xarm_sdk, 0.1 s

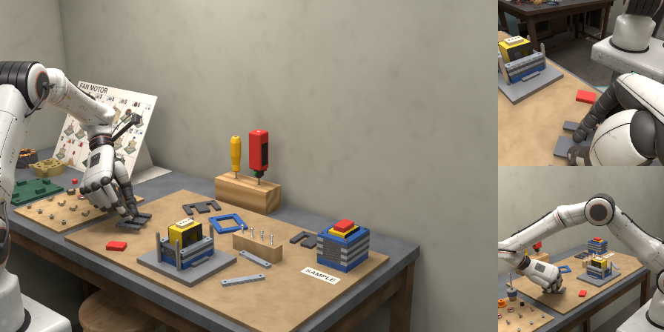R 553 134 849, 21 -44 -87, -92 -39 -2, 0, tips 20 53 177, 23 81 178, 9 64 90, -14 60 80, -31 59 72. Base. Camera -415 -1049 1496, 73 59 -33, 62 -78 -2
arm.set_servo_cartesian([552.7, 133.8, 848.7, -178.4, -29.3, -67.8])
arm.set_gripper_position(0)
arm.move_thumb(19.9, 53.0, 176.7)
arm.move_index(22.8, 81.3, 178.2)
arm.move_middle(9.3, 63.6, 89.7)
arm.move_ring(-13.8, 59.7, 79.6)
arm.move_little(-31.2, 59.4, 72.1)
base.move(0.0, 0.0, 0.0)

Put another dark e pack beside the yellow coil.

arm.set_servo_cartesian([543.9, 90.5, 882.7, -178.5, -24.2, -57.3])
arm.move_thumb(22.9, 70.1, 171.2)
arm.move_index(25.3, 64.8, 172.8)
arm.move_middle(9.3, 63.4, 89.6)
arm.move_ring(-14.9, 61.4, 79.0)
arm.move_little(-30.6, 59.3, 72.0)
base.move(0.1, 0.0, 0.0)
